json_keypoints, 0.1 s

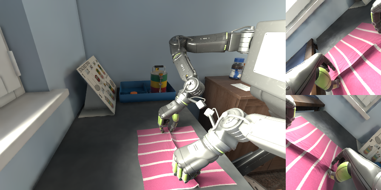R 430 -66 16, 1 0 -100, 100 8 1, 11, tips 15 29 125, 15 66 126, 6 44 75, -10 40 66, -21 39 60. L 424 150 15, 1 0 -100, -100 2 -1, 20, tips 15 -17 124, 16 -62 125, 6 -44 74, -9 -40 66, -21 -39 60. Base. Camera 565 439 420, -5 -91 -41, -100 6 -1
{"right": {"points": [429.2, -65.7, 135.6, 414.8, -67.5, 15.5, 445.7, -64.9, 15.7], "thumb": [14.9, 28.9, 124.7], "index": [14.6, 66.2, 126.5], "middle": [5.9, 43.6, 74.5], "ring": [-9.8, 40.1, 66.0], "little": [-21.2, 38.8, 59.7]}, "left": {"points": [422.4, 149.5, 134.7, 403.4, 150.1, 14.5, 443.8, 149.3, 14.9], "thumb": [14.6, -17.4, 124.1], "index": [15.7, -61.8, 125.3], "middle": [6.2, -43.6, 74.3], "ring": [-9.5, -40.1, 65.9], "little": [-21.5, -39.1, 60.1]}, "base": [0.0, 0.0, 0.000]}

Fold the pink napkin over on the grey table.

{"right": {"points": [427.6, -66.5, 129.6, 416.2, -68.3, 9.7, 438.1, -66.5, 9.6], "thumb": [14.9, 33.9, 124.7], "index": [15.6, 56.2, 125.5], "middle": [5.8, 43.7, 74.7], "ring": [-9.4, 40.0, 66.0], "little": [-21.4, 38.6, 59.0]}, "left": {"points": [421.2, 149.4, 130.7, 401.3, 150.3, 10.7, 440.8, 149.4, 10.7], "thumb": [15.4, -16.9, 124.2], "index": [15.7, -57.8, 125.3], "middle": [6.1, -43.8, 74.1], "ring": [-9.5, -40.0, 65.8], "little": [-21.3, -39.1, 60.3]}, "base": [-0.1, 0.0, 0.000]}
